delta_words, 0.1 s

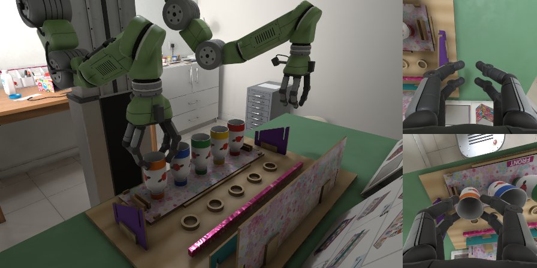R -111 294 541, 0 100 0, 81 0 58, 37, tips 18 -26 146, 18 26 146, -18 27 147, -18 -26 146. L 299 258 848, 0 100 0, 70 0 72, 19, tips 18 18 146, 18 -17 146, -18 -18 146, -18 17 146. Base. Camera 1257, 0 40 92, 100 1 0

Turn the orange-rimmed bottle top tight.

R left 1 cw 25 close 15t500503499i500497499m500495499r500503499 L right 0 open 1t500500499i500500500m500500500r500500500 B500500500
